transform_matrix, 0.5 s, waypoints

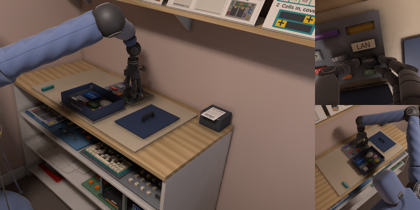R 830 -174 50, -1 0 -100, -7 -100 0, 47, tips 0 -34 177, 15 39 178, -15 31 178. Base. Camera 12 -1432 782, 55 69 -47, 80 -59 7
matrix: 0.998 -0.066 -0.005 0.830 -0.066 -0.998 0.005 -0.174 -0.006 -0.004 -1.000 0.050; gripper: 0.047; thumb: 0.000 -0.034 0.177; index: 0.015 0.039 0.178; middle: -0.015 0.031 0.178
base: 0.000 0.000 0.000

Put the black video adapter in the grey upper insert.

matrix: 0.995 -0.101 -0.007 0.826 -0.101 -0.995 0.006 -0.170 -0.007 -0.005 -1.000 0.067; gripper: 0.050; thumb: 0.000 -0.036 0.177; index: 0.015 0.038 0.178; middle: -0.015 0.034 0.178
